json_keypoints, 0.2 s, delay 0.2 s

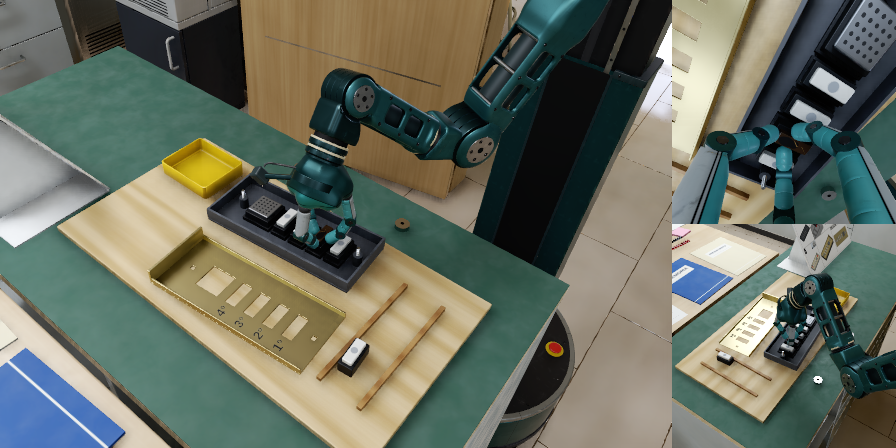R 501 -180 902, 0 0 -100, -100 -9 0, 18, tips 0 -15 151, 16 9 152, -16 9 153. Base. Camera 1027 234 1591, -58 -42 -70, -62 78 4
{"arm": {"points": [501.7, -180.1, 1022.4, 520.3, -178.0, 902.4, 482.6, -181.4, 902.5], "thumb": [0.0, -15.3, 151.4], "index": [15.8, 9.1, 152.5], "middle": [-15.8, 9.1, 152.5]}, "base": [0.0, 0.0, 0.000]}

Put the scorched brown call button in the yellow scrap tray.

{"arm": {"points": [501.4, -180.1, 1057.6, 512.5, -178.6, 937.6, 490.0, -180.7, 937.6], "thumb": [0.0, -13.3, 150.4], "index": [9.8, 6.1, 149.5], "middle": [-9.8, 5.1, 149.5]}}
